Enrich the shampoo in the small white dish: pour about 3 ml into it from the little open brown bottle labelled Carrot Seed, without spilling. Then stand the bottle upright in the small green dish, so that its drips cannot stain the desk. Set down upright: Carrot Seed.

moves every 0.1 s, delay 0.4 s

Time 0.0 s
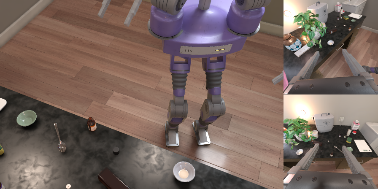C550 R479633431459549423412502548080e564605564 L600658382424557470463499593080e622591496

hold
R499504499
R497510497501499500497
R495520495
R492530493502499499497
R490539490503498499500
R488546488503497499500
R488550488503497499500
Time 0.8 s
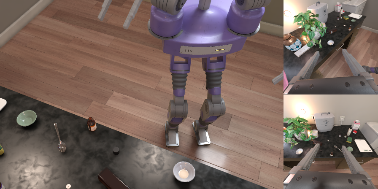C550 R478636430460550423412502547077e564604563 L600658382424557470462499593080e622591496

R488550488503497499495
R487549488503497499500
R487549488503497499497
R488550488504497499500
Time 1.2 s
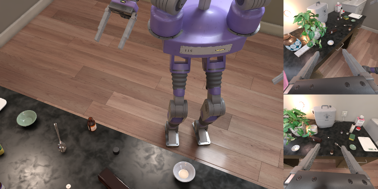C550 R474654425463553424410501544074e560598554 L600658382424557470462499593080e622591496

R487551488504497499497
R487551488504497499500
R488550488504497499500
R488547488503497499500
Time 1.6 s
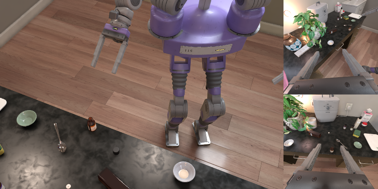C550 R468677420467556424408501540066e547588534 L600658382424557470462499593080e622591496

R488544489503498499497
R490536492
R493526494
R496515496
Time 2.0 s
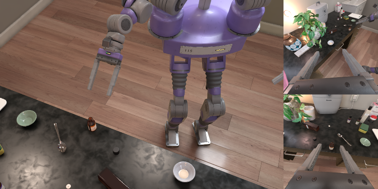C550 R463699414472560425406500535063e525587506 L600659382424557470462499593080e622591496

R499506498
R500502500
hold
hold
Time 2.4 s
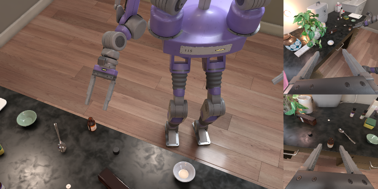C550 R458713411473561426406500534060e509595487 L600659382424557470462499593080e622591496

hold
R499502497
R498506492500500500495
R496510487
R494514483500500500491
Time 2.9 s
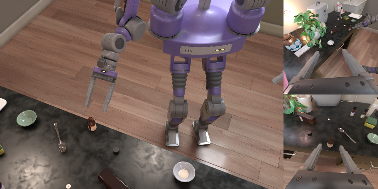C550 R458714410473562426406500534060e508596485 L600659382424557470463499593080e622591496

R493516481
R493515482
R495512486
R497508491
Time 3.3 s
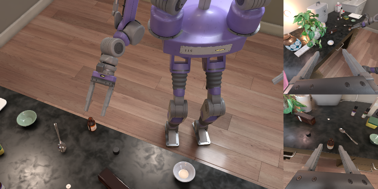C550 R457717406473562426406500534051e506598482 L600659382424557470462499593080e622591496

R499503496
hold
R500500500
R500500500500500500467
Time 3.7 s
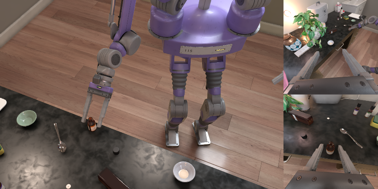C550 R454723399473562426406500534051e501605475 L600659382424557470462499593080e622591496

hold
hold
hold
hold
hold
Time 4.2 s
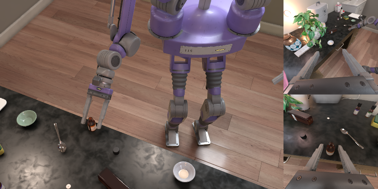C550 R454724398473562426406500534050e501605474 L600659382424557470462499593080e622591496

hold
hold
R500493500
R502486498500499500500
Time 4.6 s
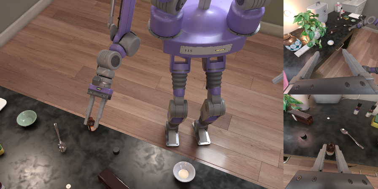C550 R454724398473562426406500534027e501605474 L600659382424557470463499593080e622591496

R508478495500498500500
R515472490500496500500
R526472483500493501500
R535476478500490503500
